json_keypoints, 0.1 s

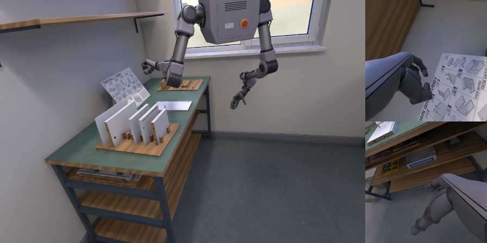R 147 -158 737, -69 36 -63, 69 59 -41, 96, tips 15 -12 123, 26 105 124, 5 106 125, -16 106 122, -40 102 103. L 421 508 1066, 26 83 -50, -74 -15 -65, 7, tips 16 -31 108, 22 -62 109, 5 -44 74, -11 -40 66, -27 -38 59. Base. Camera -1163 582 1417, 86 -18 -47, -26 -96 -11
{"right": {"points": [229.5, -201.5, 813.3, 107.1, -192.9, 761.3, 187.1, -123.9, 713.5], "thumb": [15.0, -12.1, 123.0], "index": [25.9, 105.5, 124.4], "middle": [5.0, 106.4, 125.3], "ring": [-16.1, 106.2, 121.7], "little": [-39.7, 102.0, 103.2]}, "left": {"points": [389.6, 408.4, 1125.4, 411.0, 505.7, 1057.3, 430.8, 509.8, 1074.6], "thumb": [15.6, -31.1, 108.5], "index": [22.2, -61.8, 109.3], "middle": [5.0, -43.6, 74.0], "ring": [-11.3, -39.6, 65.8], "little": [-27.1, -38.0, 59.3]}, "base": [0.0, 0.0, 0.000]}

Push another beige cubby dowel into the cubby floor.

{"right": {"points": [229.2, -201.8, 813.2, 106.7, -193.3, 761.3, 186.7, -124.3, 713.4], "thumb": [15.0, -12.0, 123.1], "index": [25.9, 105.4, 124.4], "ring": [-16.1, 106.2, 121.8]}, "left": {"points": [389.4, 407.9, 1125.0, 410.6, 505.1, 1056.5, 430.8, 509.3, 1074.1], "thumb": [15.5, -31.0, 108.5], "index": [22.3, -61.9, 109.2], "middle": [5.0, -43.6, 74.1], "ring": [-11.5, -39.9, 65.4], "little": [-27.3, -37.9, 58.7]}, "base": [28.9, 18.6, -0.001]}
